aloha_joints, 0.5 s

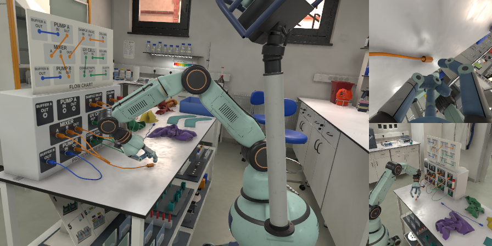R joints -21 30 85 -24 94 158, 397 63 35, -43 -54 -73, -45 -57 69, 38, tips 0 29 103, 23 13 147, -23 13 147. Torso joints 145. Base. Camera 10 928 455, 27 -93 -25, -95 -29 8
[-0.367, 0.527, 1.481, -0.414, 1.642, 2.753, 0.27, 0.000, 0.029, 0.103, 0.023, 0.013, 0.147, -0.023, 0.013, 0.147, 0.145, 0.000, 0.000, 0.000]

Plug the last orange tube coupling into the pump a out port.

[-0.363, 0.566, 1.451, -0.415, 1.632, 2.753, 0.27, 0.000, 0.028, 0.101, 0.023, 0.013, 0.147, -0.023, 0.013, 0.147, 0.145, 0.000, 0.000, 0.000]
